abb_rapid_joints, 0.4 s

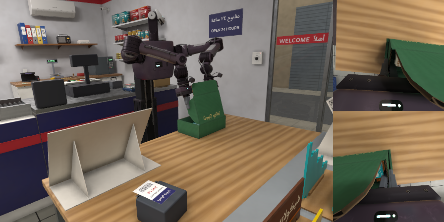R joints 102 32 -112 109 -68 -12 167, 497 -108 179, 29 0 -96, -3 -100 -1, 2. L joints 102 37 -112 111 -68 -12 165, 496 132 180, 29 0 -96, 4 -100 1, 2. Torso joints 772. Base. Camera 1383 -1033 493, -74 62 -25, 65 76 -5
T_ROB_R: MoveAbsJ [102.4,31.7,-112.3,108.8,-67.6,-11.7,167.5], vmax, fine, tool0;
T_ROB_R: g_MoveTo 2.2;
T_ROB_L: MoveAbsJ [102.3,36.6,-112.1,110.6,-67.8,-12.1,164.5], vmax, fine, tool0;
T_ROB_L: g_MoveTo 2.2;
Set_torso [771.8];
Set_base [0.0,0.0,0.0];

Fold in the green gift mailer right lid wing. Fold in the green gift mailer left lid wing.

T_ROB_R: MoveAbsJ [96.1,34.3,-114.4,119.5,-64.5,-37.0,173.3], vmax, fine, tool0;
T_ROB_R: g_MoveTo 0.0;
T_ROB_L: MoveAbsJ [98.2,38.5,-117.2,121.8,-62.0,-37.2,170.5], vmax, fine, tool0;
T_ROB_L: g_MoveTo 0.0;
Set_torso [770.3];
